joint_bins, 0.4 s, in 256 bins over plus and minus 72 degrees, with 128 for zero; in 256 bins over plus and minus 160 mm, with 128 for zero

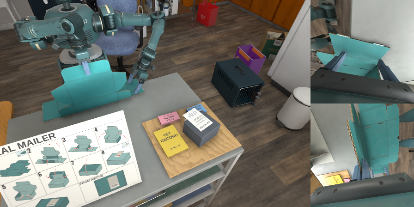R joints 116 -3 -94 39 -70 105 -46, 553 -11 247, 2 0 -100, -100 1 -2, 2. L joints 101 57 -111 98 -59 61 -61, 474 207 23, 0 -50 -87, 100 0 0, 96. Torso joints 257. Base. Camera 1296 -28 757, -63 29 -72, 41 91 0

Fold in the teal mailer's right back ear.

128 127 128 126 128 129 127 98 125 128 128 127 127 125 126 222 128 128 128 128
